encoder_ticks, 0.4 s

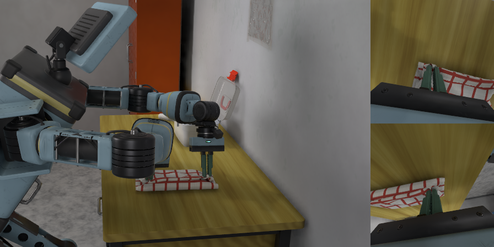R joints 132 43 -103 125 -84 49 -12, 423 -54 62, 0 53 -85, -100 -1 0, 2. L joints 121 4 -83 59 94 -80 -36, 619 -46 60, -1 -30 -96, -100 0 1, 6. Torso joints 281. Base. Camera 286 -1403 653, 18 94 -29, 98 -17 3
3551,2537,873,3467,1089,2603,1912,2,3420,2098,1103,2721,3113,1140,1638,6,281,0,0,2048

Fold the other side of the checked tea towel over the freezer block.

3542,2541,868,3466,1079,2598,1907,5,3412,2097,1102,2721,3108,1149,1638,5,281,0,0,2048
